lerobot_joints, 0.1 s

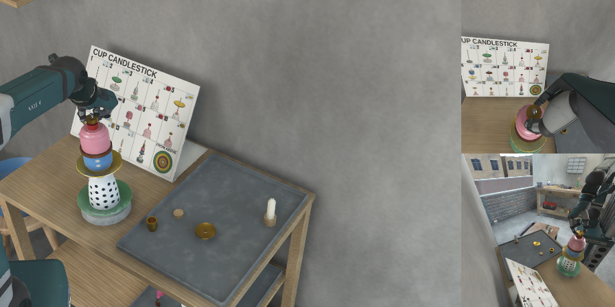R joints -69 -5 108 44 54, 198 466 322, -41 31 -86, 86 44 -25, 14, tips 14 27 124, 15 68 126, 7 43 66. Torso joints 501. Base. Camera 422 -650 1121, 8 76 -64, 100 -9 3
{"j1.pos": -69.3, "j2.pos": -4.7, "j3.pos": 107.8, "j4.pos": 43.6, "j5.pos": 54.2, "grip.pos": 15, "thumb_x.pos": 14.2, "thumb_y.pos": 26.5, "thumb_z.pos": 124.2, "index_x.pos": 15.4, "index_y.pos": 68.2, "index_z.pos": 125.9, "middle_x.pos": 6.7, "middle_y.pos": 43.4, "middle_z.pos": 66.3, "t1.pos": 501.1, "forward.pos": 0.0, "left.pos": 0.0, "turn_left.pos": 0.0}

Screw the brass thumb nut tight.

{"j1.pos": -69.4, "j2.pos": -1.9, "j3.pos": 103.4, "j4.pos": 48.5, "j5.pos": 44.8, "grip.pos": 22, "thumb_x.pos": 14.2, "thumb_y.pos": 21.0, "thumb_z.pos": 124.1, "index_x.pos": 15.4, "index_y.pos": 72.7, "index_z.pos": 125.3, "middle_x.pos": 6.7, "middle_y.pos": 43.4, "middle_z.pos": 68.5, "t1.pos": 501.1, "forward.pos": 0.0, "left.pos": 0.0, "turn_left.pos": 0.0}
